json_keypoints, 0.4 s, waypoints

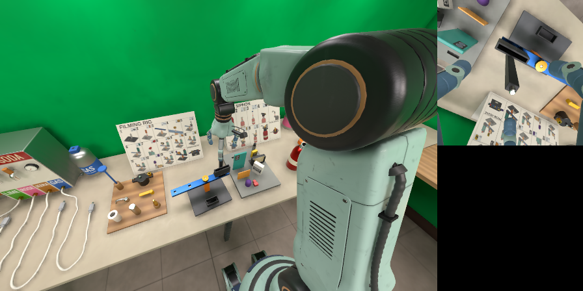R 452 31 1065, -3 2 -100, -8 100 2, 102, tips 0 -60 147, 51 29 147, -51 29 147. Base. Head -19 46. Camera 49 184 1520, 66 -23 -72, -32 -95 0
{"arm": {"points": [455.2, 28.7, 1184.8, 457.2, -29.5, 1063.3, 447.2, 92.3, 1066.4], "thumb": [0.0, -59.5, 147.1], "index": [50.7, 29.5, 146.8], "middle": [-51.4, 29.4, 146.9]}, "base": [0.0, 0.0, 0.000], "head": [-0.329, 0.798]}

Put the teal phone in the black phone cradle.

{"arm": {"points": [496.1, -82.5, 1091.2, 494.6, -145.7, 971.3, 494.5, -20.0, 971.0], "thumb": [0.0, -60.7, 147.1], "index": [52.3, 30.6, 146.6], "middle": [-53.2, 30.4, 146.6]}}
